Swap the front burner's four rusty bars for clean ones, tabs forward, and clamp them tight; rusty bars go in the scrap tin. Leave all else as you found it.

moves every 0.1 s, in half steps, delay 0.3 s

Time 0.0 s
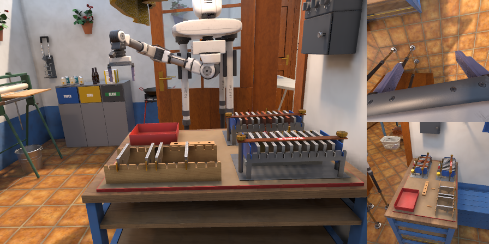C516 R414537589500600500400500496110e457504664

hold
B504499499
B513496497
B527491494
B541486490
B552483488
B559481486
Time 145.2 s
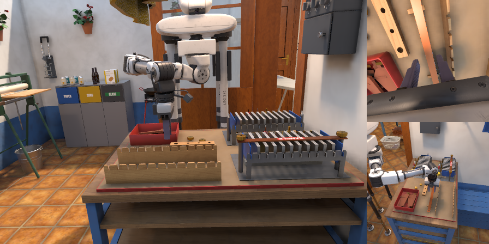C516 R483575459501600500496500400036e442513539

R500552500e498522498
R500542500
R500524500
hold
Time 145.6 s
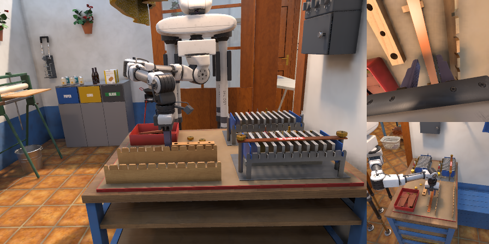C516 R482586459501600500496500400036e441518539

R500500500
R500500500500500500464
hold
hold
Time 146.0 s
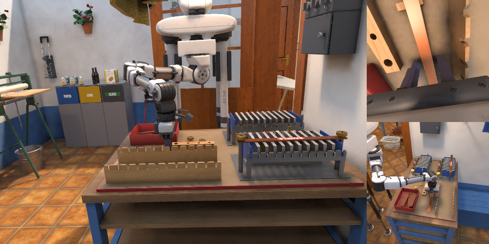C516 R483592459501600500496500400036e441521538

hold
hold
hold
hold
hold
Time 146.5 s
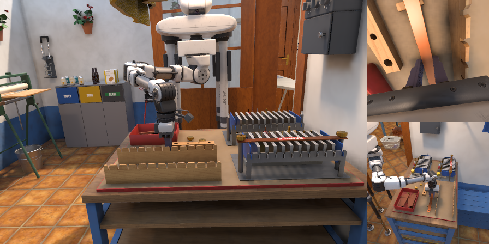C516 R483592459501600500497500400021e441521538

R500468500
R500436500
R500402500e503450508
R502388502e507440508
R508382502e512438507
R520390507e514446503
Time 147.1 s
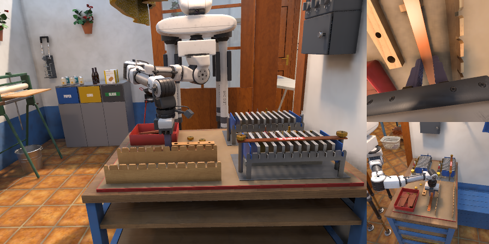C516 R483586459501600500497500400021e441519539

R555414517e518454495
R592442528e523462485
R620474536e528470476
R628490538e530478468
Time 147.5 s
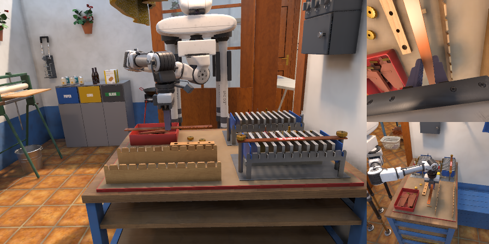C516 R484564459501600500496500400021e443507540

R630500540e535486460
R630500540e537512446
R630498540e544518441
R630500538e554506441
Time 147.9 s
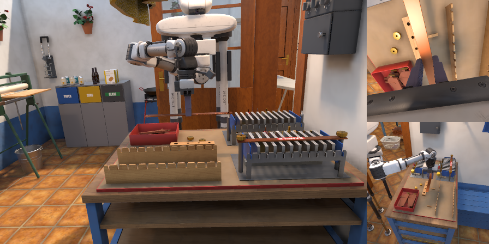C516 R505557466500600500496500400021e448501536

R630498538e566486444
R630498540e574482445
R630498540e578508437
R630498540e586520433
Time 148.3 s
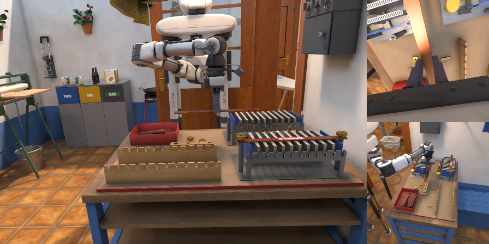C516 R532557473500600500496500400021e457502525

R628500538e596512440
R622500538e597494454
R598508530
R567516520
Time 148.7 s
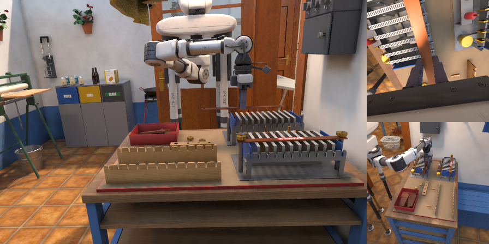C516 R558556481500600500496500400021e473502512

R532514508
R510506503
hold
R500498502
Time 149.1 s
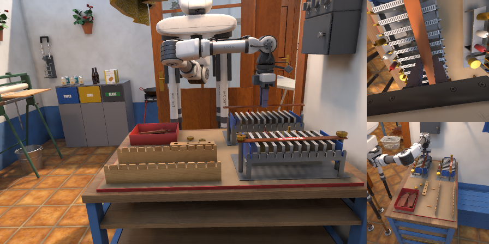C516 R578558487500600500496500400021e489502504

hold
R500506500
R500520500
R500530500
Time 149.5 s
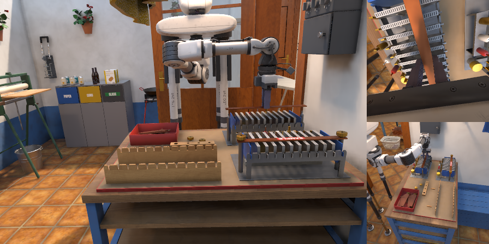C516 R580559488501600500496500400021e490503504

R500526500
R500518500
R500514502e500500500
R500516502
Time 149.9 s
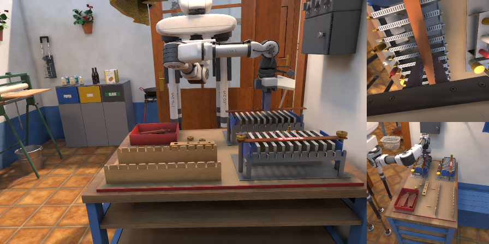C516 R580563488501600500497500400021e490504503

R500516500
R500512500
hold
hold
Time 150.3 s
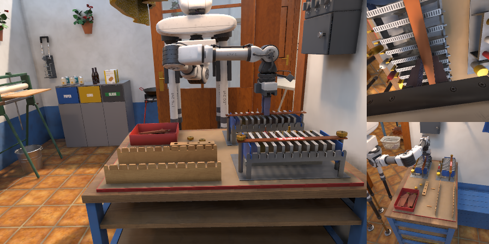C516 R580566488501600500496500400021e490505503

R500502500500500500515
hold
hold
hold
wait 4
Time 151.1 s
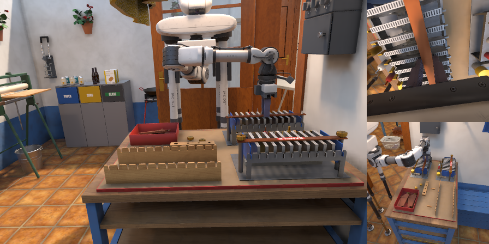C516 R580568488500600500496500400021e490506502

hold
hold
R496484500
R492458501
R466442506498496502500e473468520
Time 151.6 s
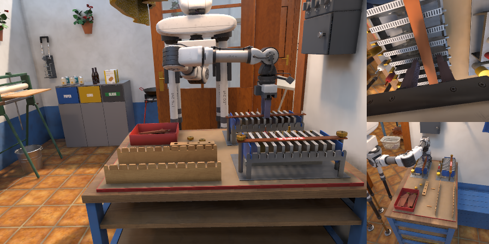C516 R580568488500600500496500400036e490506502

R427450511498492506500e442470532
R391468515499488508506e413482545
R375486516499486508500e398496554
R371496518499486508500e396502562
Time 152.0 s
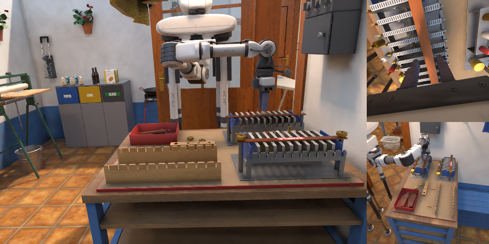C516 R575560489500600499498499400036e488503504

R371500518499486508500e398508568
R369502518499486508500e401512576
R369502518501486508500e407516582
R369502518501486510500e412516589
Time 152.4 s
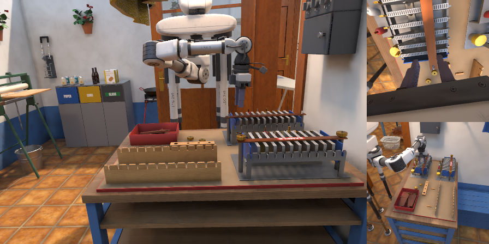C516 R551557492495600498507498400042e469501515

R369502518499488510500e420518595
R379514516499488508500e430526592
R399538516502490506500e443534579
R429564510502492506500
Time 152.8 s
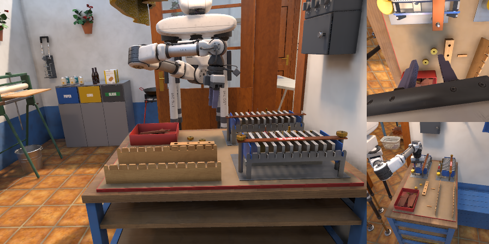C516 R524557496490599497517499402042e450504531

R464582504
R488582501
R498572500
R500550500e498520496
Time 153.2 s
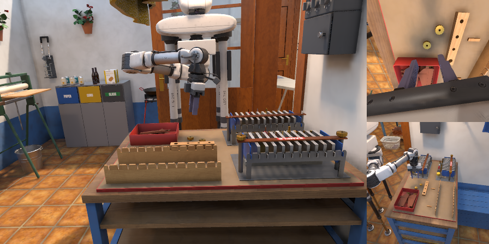C516 R506566499486599496524500403042e438511547

hold
hold
R500500500
hold
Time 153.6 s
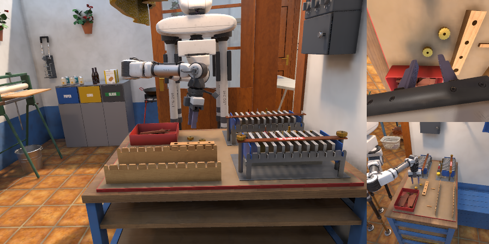C516 R505579499486599496524500403042e436518547

R498504500
R496520500
R494542498
R494552498
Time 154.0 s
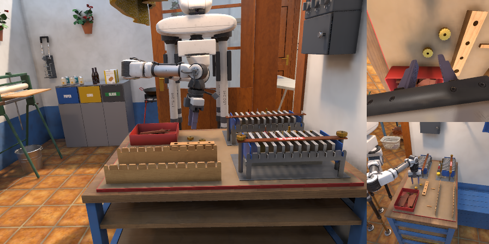C516 R505579499486599496524500403042e436518547

R492550498
R492540499
R494532500
R498520498e500500500
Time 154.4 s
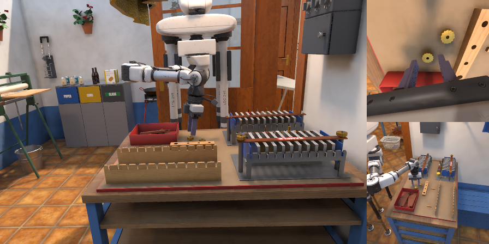C516 R504587498486599496524500403042e436522547

Re502494498
hold
R500498500500500500460
R500500502500500500460
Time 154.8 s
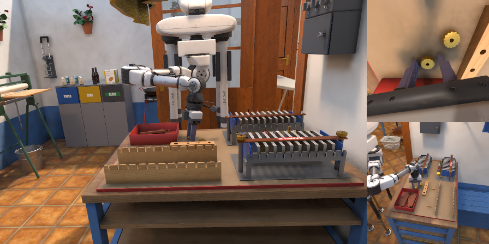C516 R503593498486599496524500403042e435525548

R500500500500500500460
hold
R500500500
R500500500500500500472
hold
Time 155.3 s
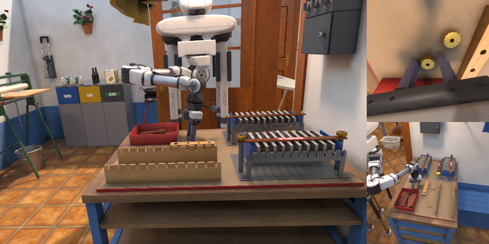C516 R503593498486599496524500403041e435525548

hold
R500470500
R500438500
R500406502
R502392502
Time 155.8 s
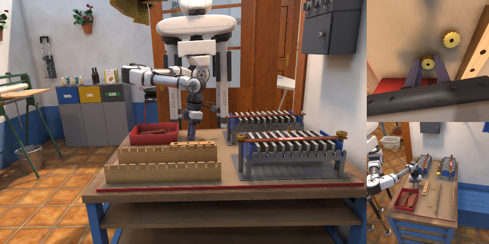C516 R503593498486599496524500403027e435525548

R502386500500498500500e508442506
R510388499502494500500e510440501
R538400496504476498500
R573420493506454496500
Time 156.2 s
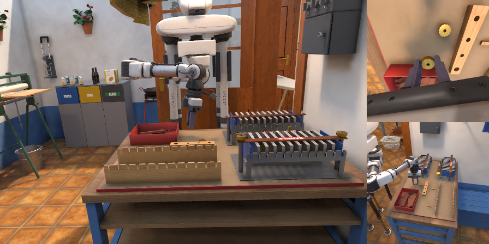C516 R504576499486599496524500403027e436518549

R607450489508434495500e552488413
R625478486510422493500e565502398
R635496486509416491500e577510395
R637500487507414490500e584490409
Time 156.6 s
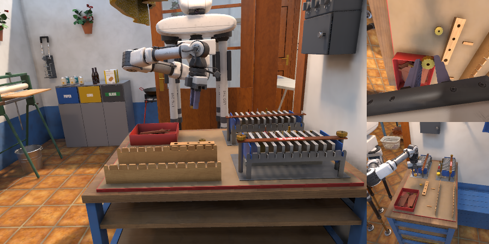C516 R511556498488599496539501408027e440508544

R637500487505414490500e589486417
R635500486503414490500e597498420
R635500486503414490500e597518422
R637500485501414490500e605524426
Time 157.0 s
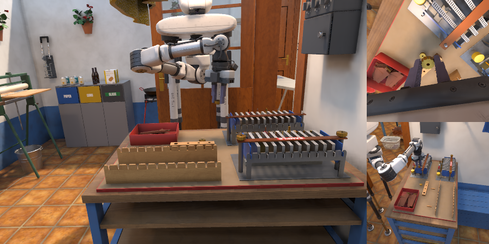C516 R537553495495600497582503443027e455508524

R637500485499414490500e610526435
R637500487495414490500e610526445
R635500486493414490500e613522455
R635500484493414490500e610518465
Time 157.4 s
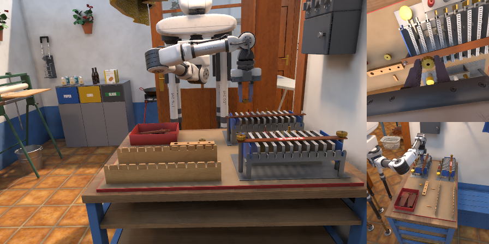C516 R564553492502600498600498500027e475509508

R633500484493416490500e612518473
R625500486491420489500e605520481
R601500488491436491500e585514489
R573500491492454494500e560508496
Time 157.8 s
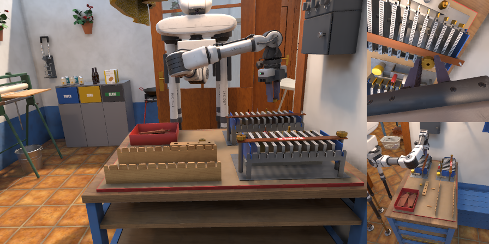C516 R591553489510600499582493557027e498513499

R539500492494476496500
hold
hold
hold
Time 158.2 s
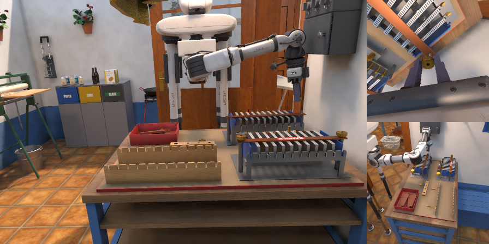C516 R612553487515599499547493588027e516516496

hold
hold
R498498498
hold
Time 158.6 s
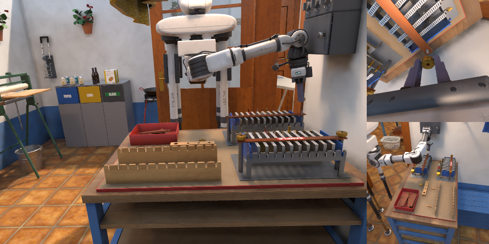C516 R614553487517599499544494590027e517516496

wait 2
R504518500
R508536499500498500500
R510546499
R508540499
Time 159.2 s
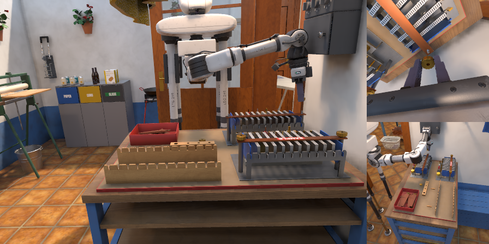C516 R614553487517599499544494590027e517516496

R504530500
R502520500e496504500
R500516500
R500516500
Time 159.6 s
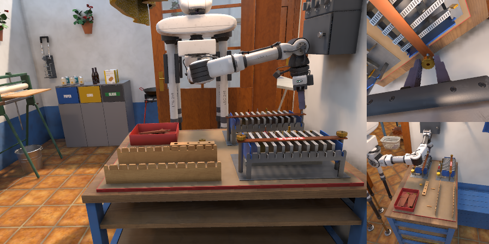C516 R616562486516599499543494590027e518520495

hold
hold
R498512500
R498508500
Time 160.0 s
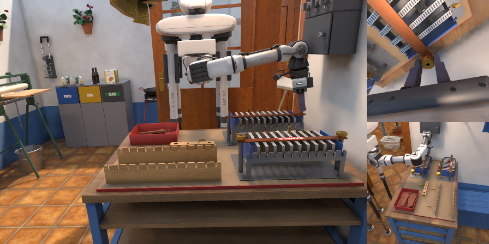C516 R616563486517598498543494590026e517521495

R500506500
R500504502
hold
R500502504
hold
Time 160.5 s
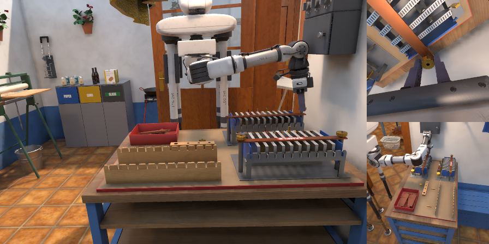C516 R616563486517599499543494590026e517521495

R500502502
hold
hold
hold
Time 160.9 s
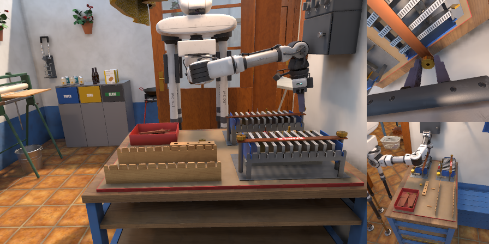C516 R616563487517599499543494590026e518521495

R500506500
R500512500
hold
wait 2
R498500498500498500510
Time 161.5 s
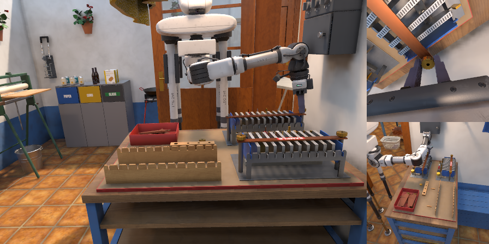C516 R616565487517599499543494590027e517522495

R498500498502498500507
hold
R500500500
R500500500500500500464
hold
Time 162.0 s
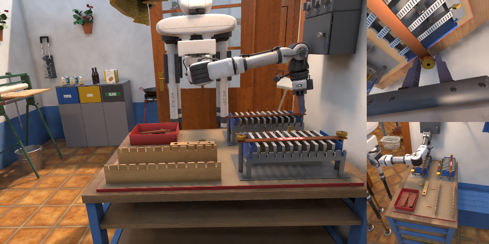C516 R616565487516599499543494590036e518522495

R500500498
hold
R500500498504526498500
R500500498512572499500e494492502
R500500498518610497500
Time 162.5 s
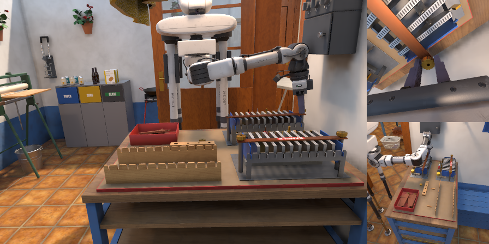C516 R616565487516599499543493590026e518522495

R498500498522626497500e496488502
R498500498524628498500
R498500498524628496500e498492500
R498500498522630495500
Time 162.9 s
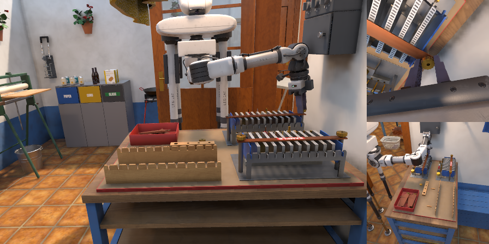C516 R616565487516599498575489565026e517521495

R498502498520630497500e492488501
R498502498522630497500
R498502498522628497500e496488502
R496502498522628497500
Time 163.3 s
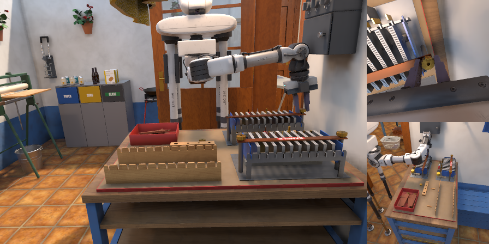C516 R616565487516599499597484482026e517519495

R496502498520628499500e496478504
R496500498522628499500
R496500500522628499500e500478504
R498500500522628499500
